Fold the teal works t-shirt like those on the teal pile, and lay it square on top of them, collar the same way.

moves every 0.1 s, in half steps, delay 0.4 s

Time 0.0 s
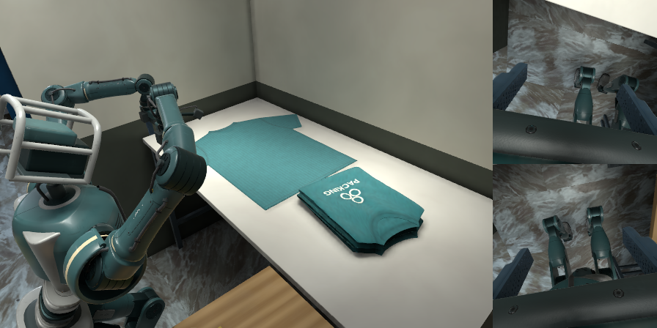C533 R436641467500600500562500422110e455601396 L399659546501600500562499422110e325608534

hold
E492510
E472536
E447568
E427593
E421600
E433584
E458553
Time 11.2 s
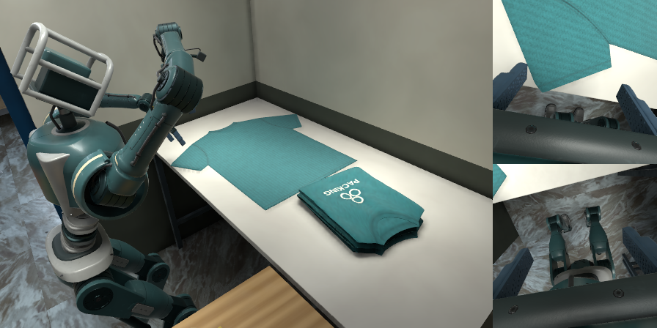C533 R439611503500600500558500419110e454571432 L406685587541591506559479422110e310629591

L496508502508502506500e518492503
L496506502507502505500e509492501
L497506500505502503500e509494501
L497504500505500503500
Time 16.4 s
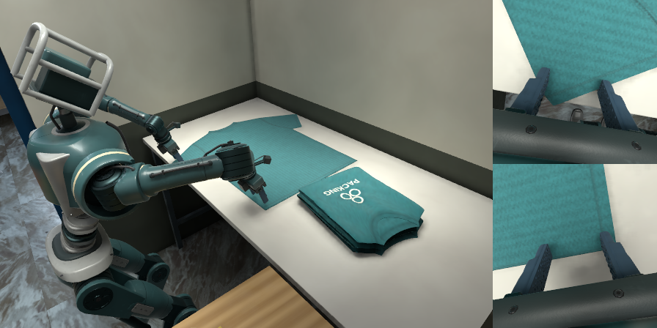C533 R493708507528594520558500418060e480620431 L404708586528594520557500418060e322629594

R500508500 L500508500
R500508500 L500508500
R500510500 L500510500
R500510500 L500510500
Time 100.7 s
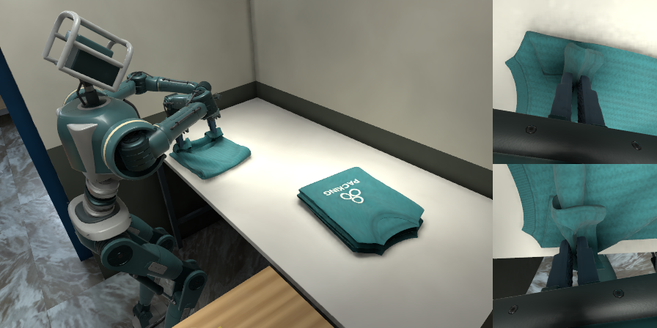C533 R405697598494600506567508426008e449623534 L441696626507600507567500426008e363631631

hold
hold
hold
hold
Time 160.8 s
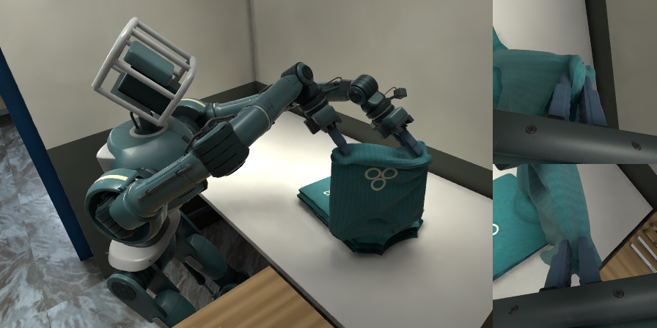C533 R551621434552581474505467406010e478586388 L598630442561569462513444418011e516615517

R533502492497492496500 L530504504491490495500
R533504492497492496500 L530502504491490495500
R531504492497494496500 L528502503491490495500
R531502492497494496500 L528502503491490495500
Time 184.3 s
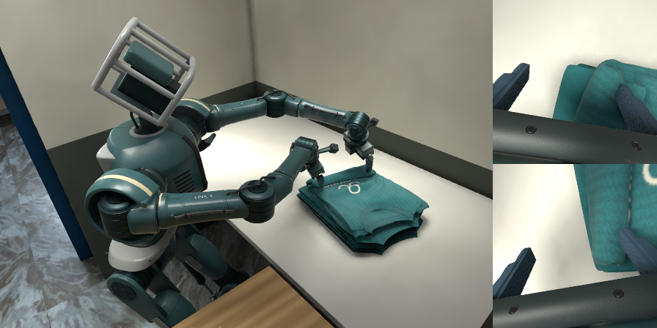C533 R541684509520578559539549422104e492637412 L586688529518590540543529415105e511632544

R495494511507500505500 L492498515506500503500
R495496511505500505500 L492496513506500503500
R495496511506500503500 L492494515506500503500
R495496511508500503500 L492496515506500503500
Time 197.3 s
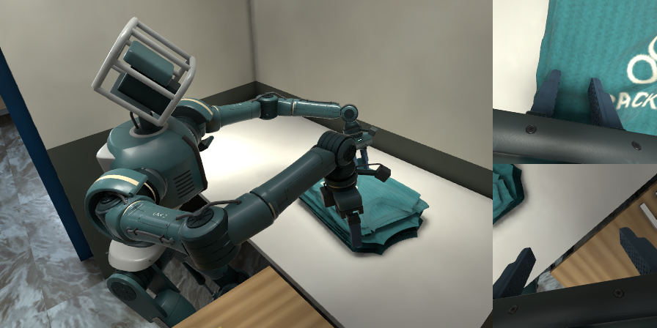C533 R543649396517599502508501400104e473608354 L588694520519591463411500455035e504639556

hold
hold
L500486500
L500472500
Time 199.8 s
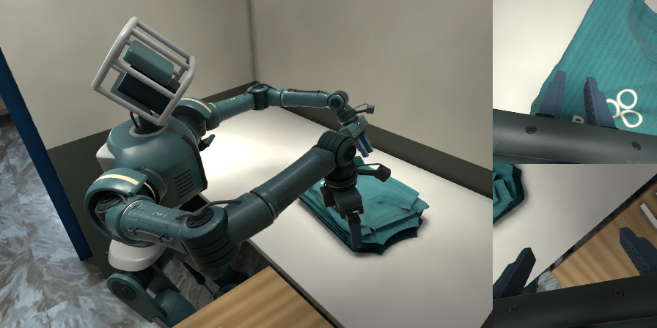C533 R543649396517599502508500400104e473608353 L591673514547581463435504424024e497633565

L526494455493478491496
L526494453493478491500
L526494451493478491500
L528496451493478491500e529498457
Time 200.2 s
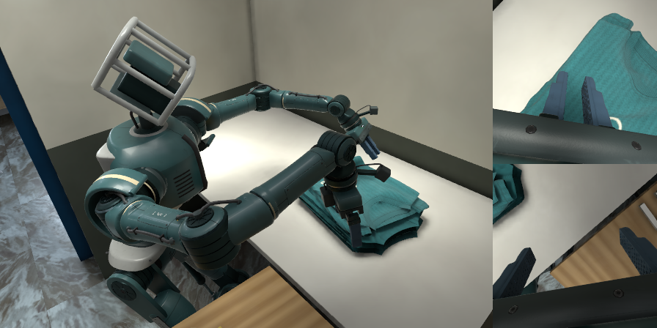C533 R543649396517599502508500400104e473608353 L595671507556576468446504416019e500633562

L528498453495480491500
L518498470497488494500
L505500491498496498497
hold
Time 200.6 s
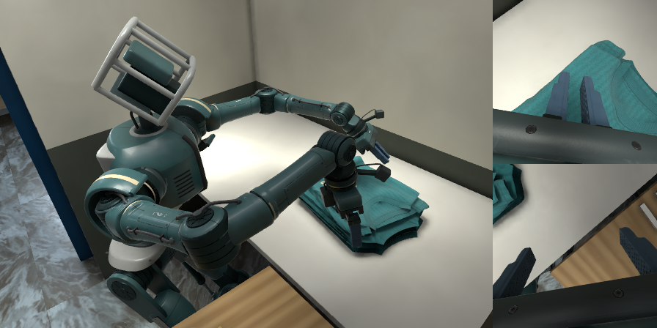C533 R543649396517599502508500400104e473608353 L602670496567570474463502407015e505634556

hold
hold
hold
hold
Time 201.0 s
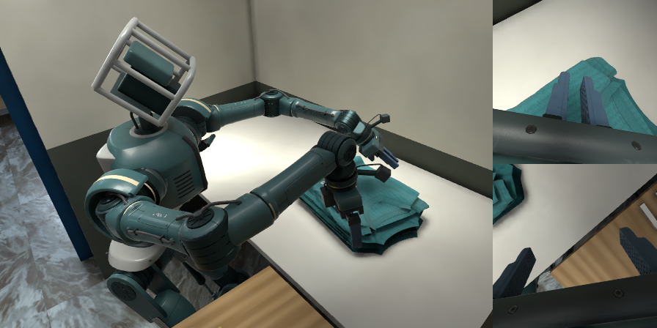C533 R543649396517599502508501400104e473608354 L605669489572566479472500404014e509634550

R510510537500496498491 L505502495493492505500
R521522577501490494481 L512502487487484510500
R525528592501488494500 L516504486484482512500
R524528586503488494484 L514506488485482510500
R522528581503490494500 L511506489485482510500
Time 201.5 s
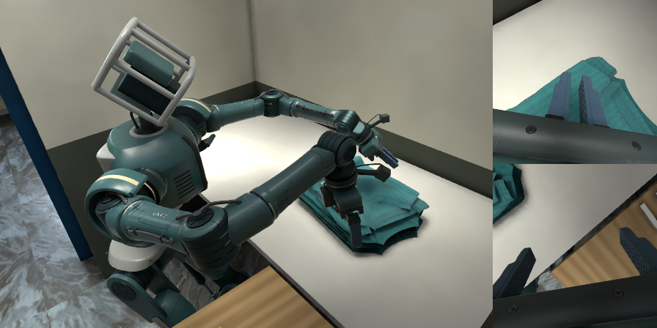C533 R543649397517599502509501400104e473608354 L605669490572567479472500404012e508634550

R523528577503490492488 L511508489485482510500
R521530571501488492500 L511510489485480510500
R520530567501488494488 L511510489485480510500
R520530563503488494500 L511510491485482510500
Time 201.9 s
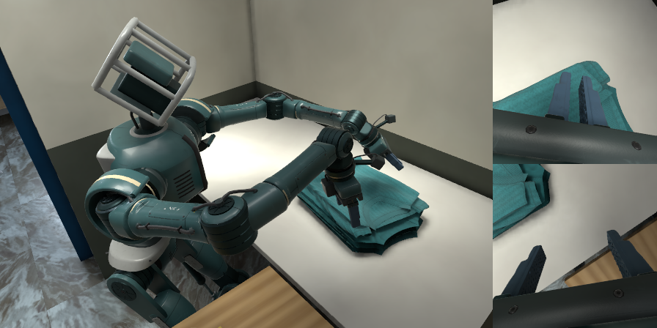C533 R548655416521598505517501402075e480610363 L608670486568570481486486402012e511635544

R521530561503488492488 L509512493484482512500
R519530555503490492500 L507514493484482512500
R516532550503490494488 L507514491485482510500
R517532544501488494500 L507516495487482510500
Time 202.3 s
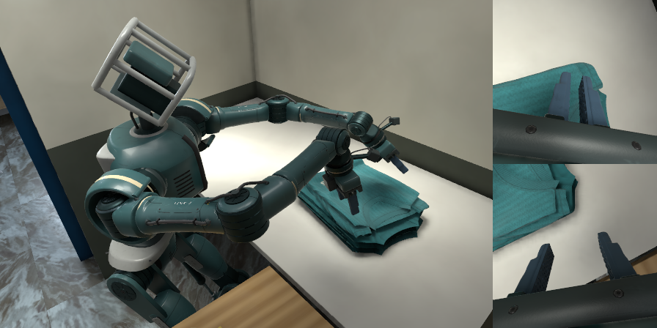C533 R552661430524597507524501403056e486614373 L610672484566573482500476403012e513636539

R517532538501488492488 L507516495487482510500
R516532532503490492500 L504516497485482510500
R515532528503490494488 L502516496485482510500
R513532522501488494500 L502516498485482510500
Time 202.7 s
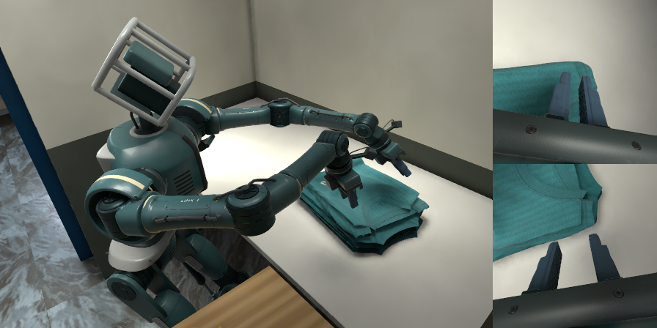C533 R557669443528595511533501406034e489618382 L612676483561577481517464408012e515637533

R514534518501488494500 L502518498485482510500
R514536514 L500522500
R513536512 L500524500498496502500
R511536509500500498500 L500528500e500504498
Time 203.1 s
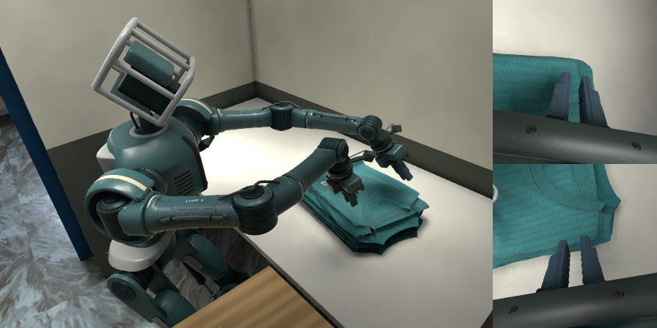C533 R561676450532594515541501409013e491622387 L613679482557580480532456416012e516638529

R511536505 L500530500
R510538503 L500532500
R508536501 L500532500
R504522499 L500520500
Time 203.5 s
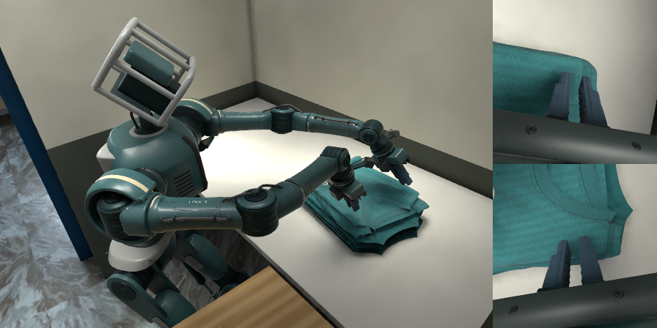C533 R563683453533593516545500411013e492627391 L613684482555581480540453421012e516640527

hold
R500500500
hold
L500502500
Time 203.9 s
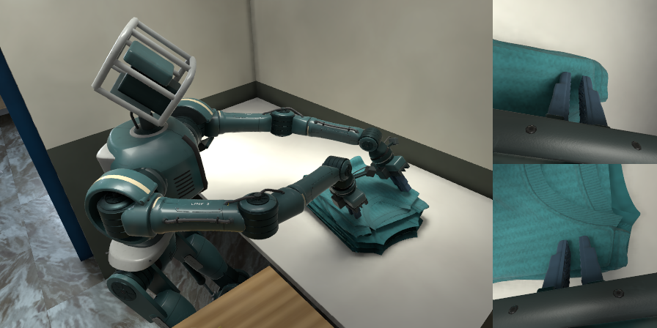C533 R565691453533593516545500411013e492632393 L614690482556581480540453421012e516642526

R500504500 L500504500
R500508500 L500508500
R500510500 L500510500
R500510500 L500510500
R500508500 L500508500
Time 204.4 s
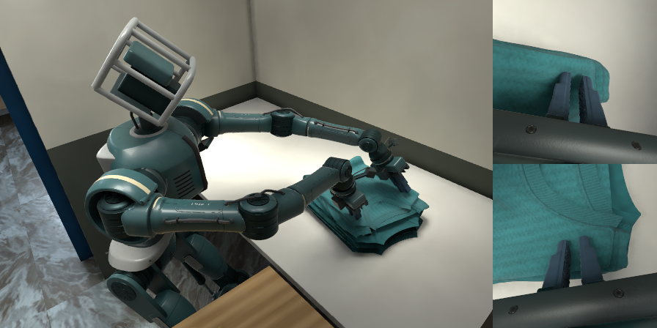C533 R565692453533593516545500411013e492632393 L614691482556581480540453421012e516643526

R500508500 L500510500
R500510500 L500512500
R500500500 L500500500
hold
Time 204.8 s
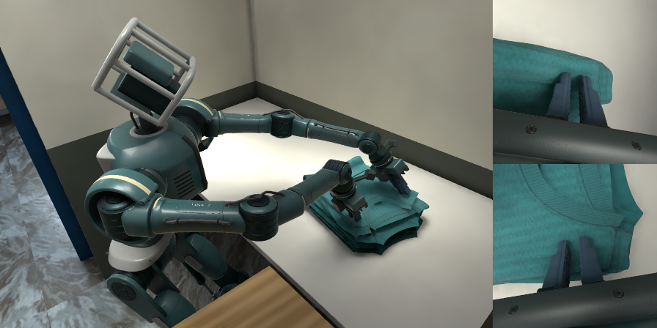C533 R565694453533593516545500411013e492633394 L614693482556581480540453421012e516644526

hold
hold
hold
hold
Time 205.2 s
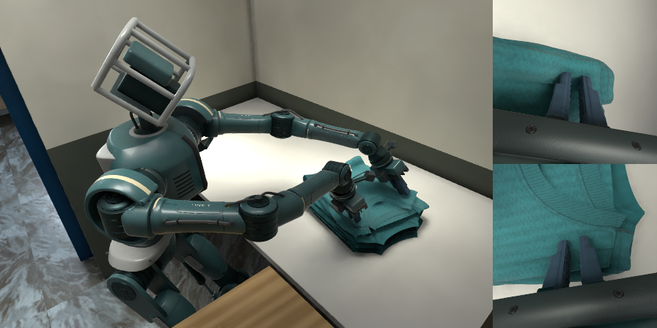C533 R565695453534593516545500411013e492634394 L613693482556581480540453421012e516644526

hold
R502502500 L500500498
R502504498502500500500 L503500494
L503500492
R500502496 L503500490
R502502496 L503500490
R503502494 L503500490
R503502494 L501500490
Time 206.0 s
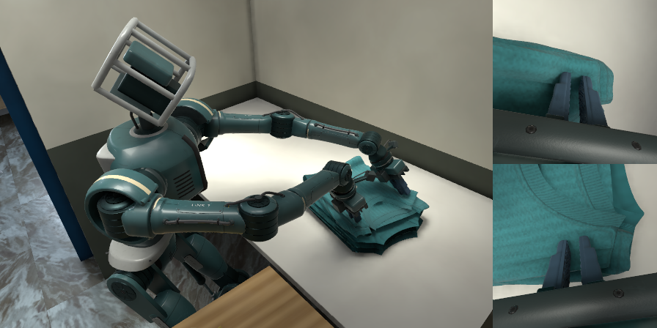C533 R565695453533593517545500411013e492634393 L614693481556581480540453421012e516644525

R503502494 L501500488
R505502495 L503500488
R505500493 L503500488
R503500492 L501500488
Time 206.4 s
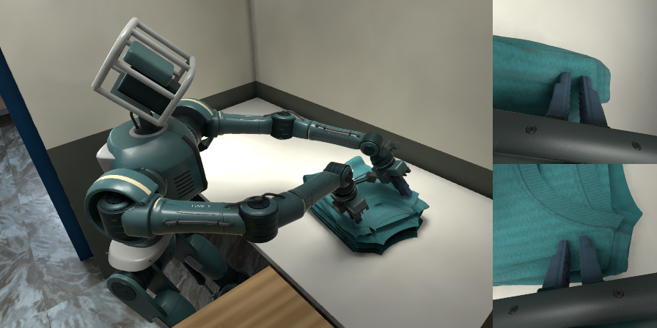C533 R566695452533593517545500411013e492634393 L614693480556581480540453421012e516644523

R503502492 L501500488
R505502493 L503502488
R505502493 L503502488
R505500491 L503500488
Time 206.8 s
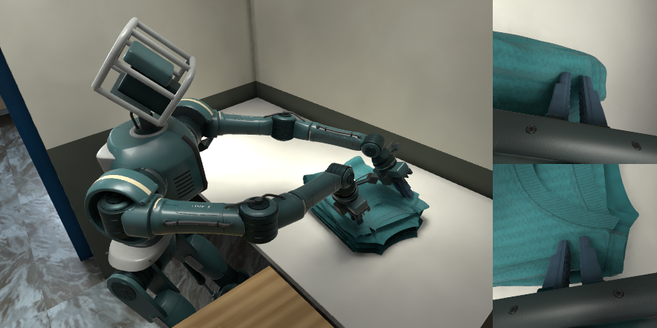C533 R566695451533593517545500411013e492635393 L615693477556581480540453421012e516644521

R505500491 L502500486
R505500491 L502500486
R503500492 L503502488
R503500494
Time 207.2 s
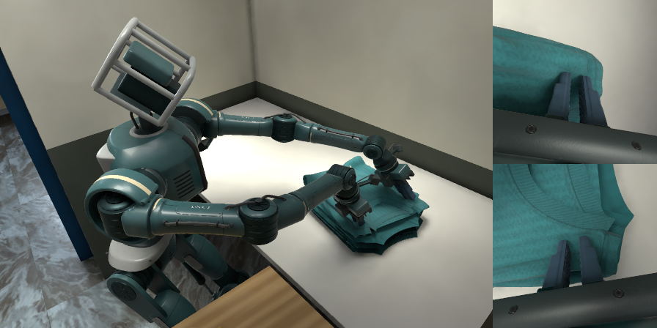C533 R567696450533593517545500411013e492635392 L615694475556581480540453421012e517644518

L500500496
hold
hold
hold
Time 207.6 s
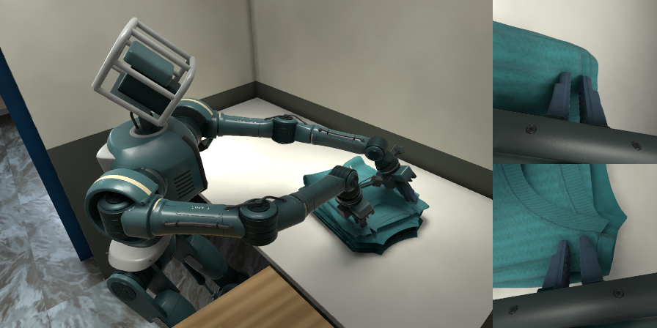C533 R568696448533593517545501411013e492635391 L615694472555581480540453421012e517644514

R500502500
L502502500
R500502500
hold
R502502502 L500504498
hold
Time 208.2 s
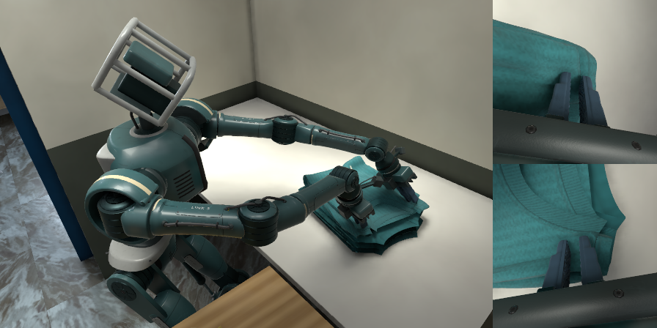C533 R568696447533593517545501411013e492635391 L616694471556581480540453421012e517644514

R500502500 L502504500
L502502500
R500502496 L502502496
R502502496 L505502493
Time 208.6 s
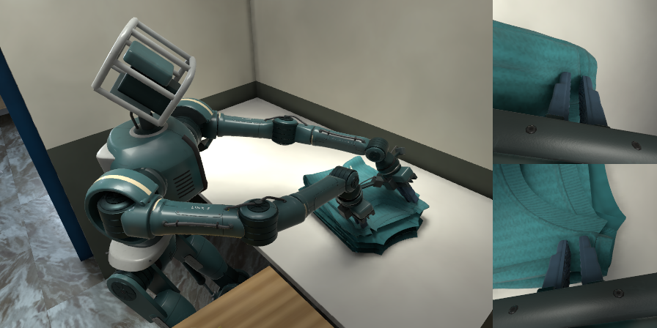C533 R568696447533593517545500411013e492635391 L616694471556581480540453421012e517644513

R503502494 L505500491
R503502494 L503498492
R503502492 L503500492
R503502494 L505500493
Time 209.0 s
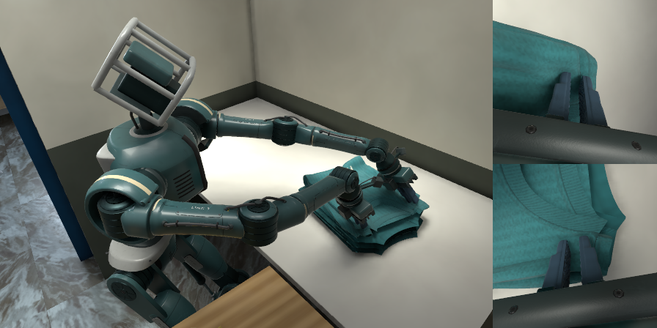C533 R568696447533593517545500411013e492635391 L616694471555581480540453421012e517644512

R503502492 L505500491
R503502492 L503500492
L503500492
R503502494 L505500493
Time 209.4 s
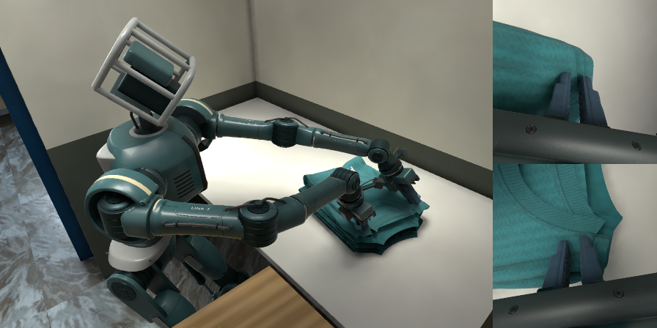C533 R569696446533593517545501411013e492635391 L617694469555581480540453421012e517643508

R503502492 L507502493
R503502492 L505502495
L500502496
hold
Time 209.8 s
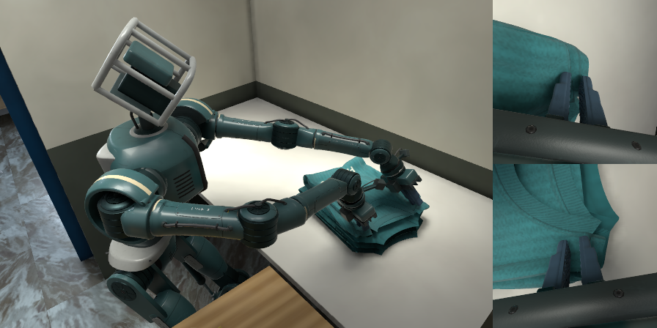C533 R569696445533593517545501411013e492636390 L618694467555581480540453421012e516642503

hold
hold
hold
hold
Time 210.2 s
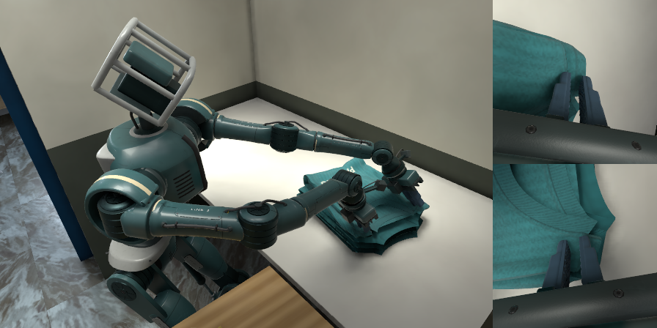C533 R570697444533593517545501411013e492636390 L618695467555581480540453421012e515641496

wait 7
R500498500 L500498500
R500488500 L502488500e502496518
R500476498 L502476502e506498537
R500470500 L497472506502502500500e506498547
R500470502 L495470509e506496551
R500470502 L495470511
R498470500498500500503 L494470513500500500503
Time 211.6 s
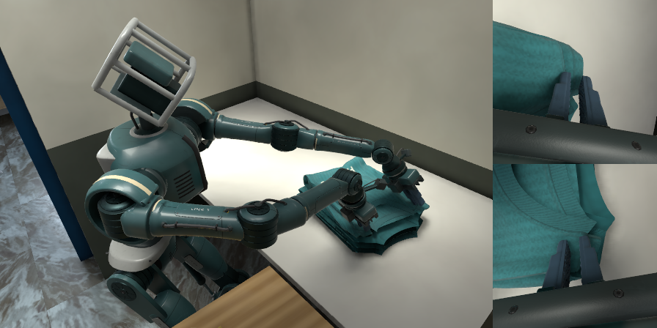C533 R570695444533593517545501411013e492635390 L618693466555581480540453421012e516640497

R498468498498504502500 L494468513504500502500
R499466496500508502503 L494464517507500505505
R495468491500508504500 L491462521507500507500
R492468485498508504500 L491464527507500507507
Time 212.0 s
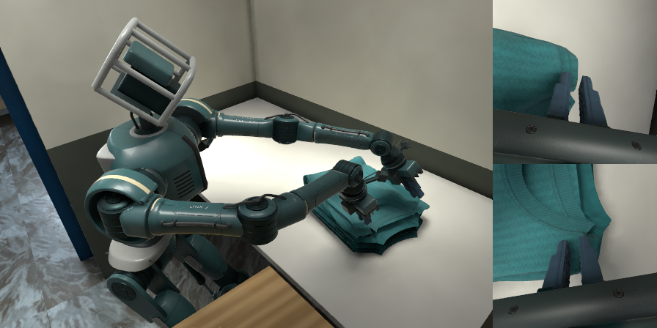C533 R570688444533593517545500411013e492632389 L617686469555581480539454421012e517639507

R488468482498508504500 L490464533509500507500
R487468478500508504504 L489464537509502507500
R485468472500510504500 L489462539509502507500
R482468470498508504500 L488462545507500507505
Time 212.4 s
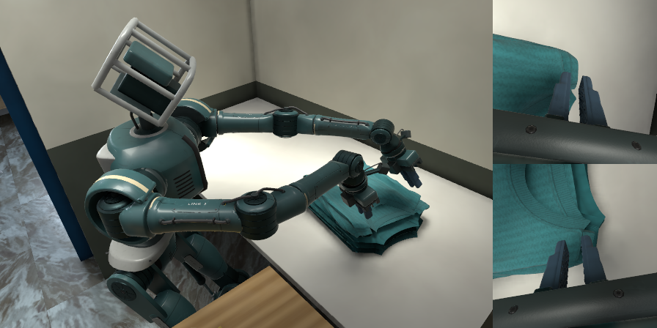C533 R569681442532594515541500409017e492628389 L616678473552584484541459419016e518636511

R480466465498508504500 L488458551507500507500
R478466463499508506505 L485460555509500507500
R477466459499508506500 L485458557509500507500
R475466457500510504500 L485458561509500507504e492472533
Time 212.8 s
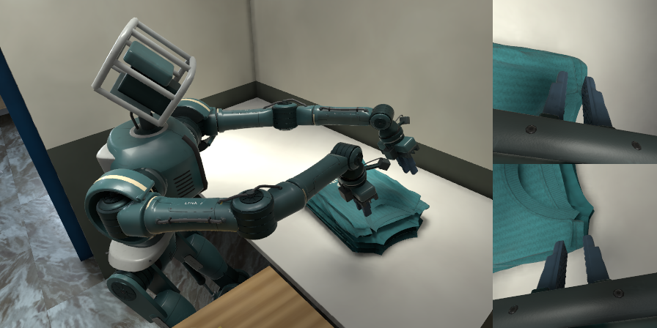C533 R566674437531594511534500406021e491623384 L613670481548587489542466416023e518631515

R473466454498510504500 L484456567507500507500e491468537
R470466452498508504504 L481456570507502507500e494476535
R470464448500508504500 L481456572509502507500e492480531
R472468450499508506500 L484458569509500507500e489476525
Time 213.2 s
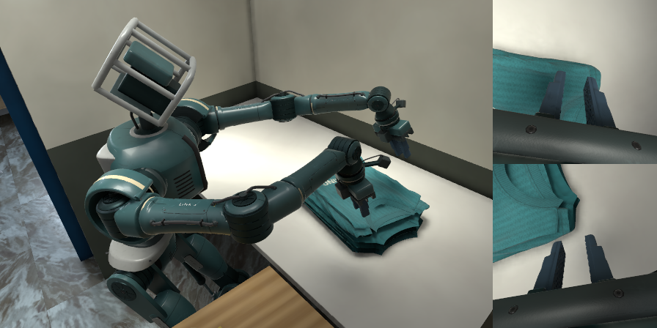C533 R561667430528595509529500404026e488618377 L611662491544590494543473414024e517626522

R482480468 L489472543
L496492516502500502503
R500500500 L502502502500500500500
hold
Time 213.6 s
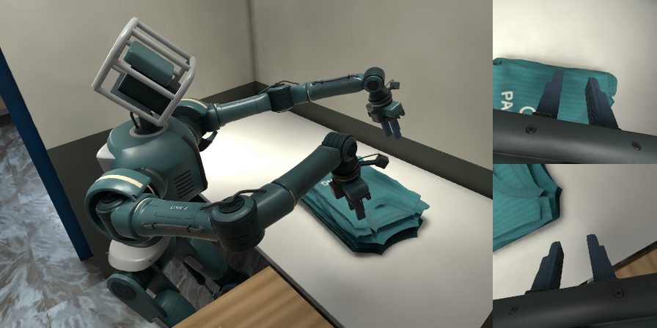C533 R555658418527596506522500402030e484614368 L606652508539592500544481412028e516621529

hold
hold
hold
R505516539500496498497 L501522476504510497497
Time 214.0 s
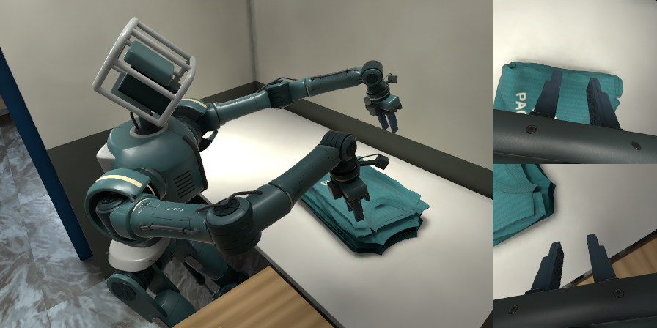C533 R553657415525597505521500402030e482613365 L606649512538593501544483412031e515619531

R511530576500492496500 L500542454507520493496
R515538591500490496500 L500552448507522493500
R514536584501492494500 L502548452507522493500
R512536580503492494500 L500546452507524493500
R513536574502490496496 L499546456507524491496
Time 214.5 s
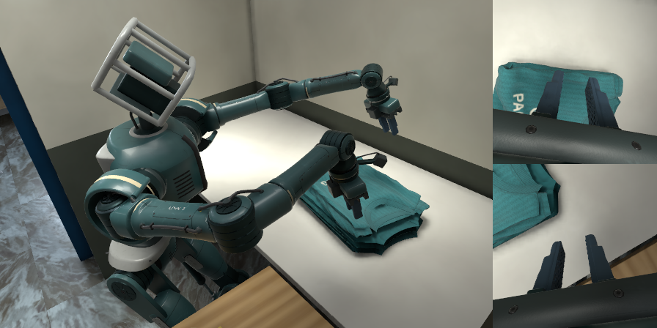C533 R553659421526596506523500403027e483613367 L605652508540592501539484409027e515620532

R512534568502490496500 L501546460507522491500
R511532562503490494500 L500544464509522493500
R511532556503490494500 L498542466509524493500
R510534550501490494497 L499540472507524493497
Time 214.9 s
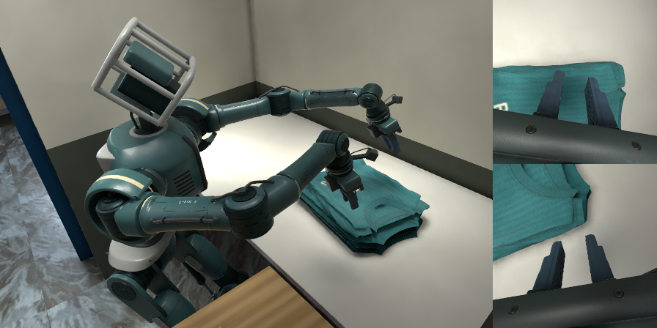C533 R557667439529595509529500404024e488617379 L606663498545589499522487403023e515626533

R511532542501490494500 L500540480507522493500
R510532533502490496500 L500538482507522491500e497510510
R509532523502490496500 L499536488507522491500e499512510
R510532519503490494500 L499534492507522493500
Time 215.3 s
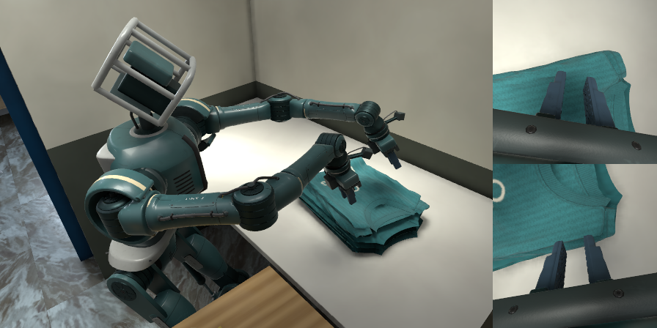C533 R559674452531594513536500407020e491621389 L606672490550586496505493400020e515631533

R508530513 L500534496504514497500
R509532507500498498497 L500534498502506498497
R509530505500500500497 L500532500500500500497
R507530505 L498532500
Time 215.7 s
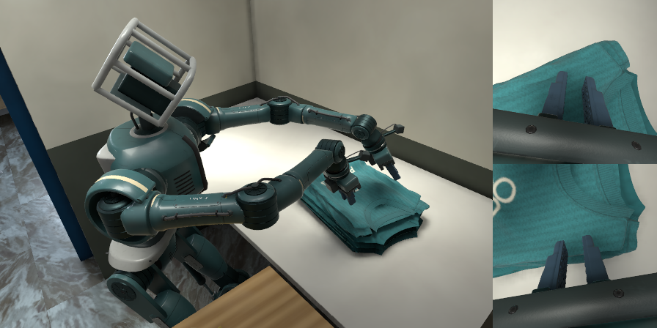C533 R561681459533593516543500410020e492626395 L606680487555583492488499401020e515635534

R506530503 L500528500
R504528500 L500526500
R502516500 L500516500
L500506500
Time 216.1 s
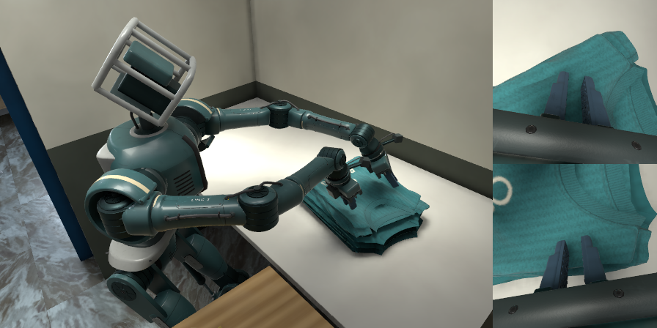C533 R563687460534593517545500411017e493630397 L606687486555583491484500401017e514639535

R500500500
hold
hold
R500502500 L500504500
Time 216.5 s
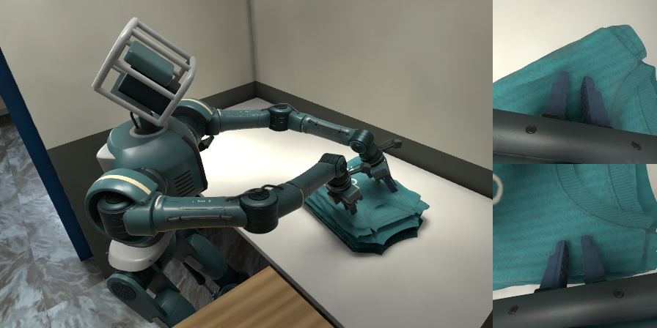C533 R564693461533593517545500411017e493633399 L606692486555583491484500401017e514641534

R500506500 L500506500
R500510500 L500510500
R500510500 L500510500
R500510500 L500510500
R500510500 L500510500
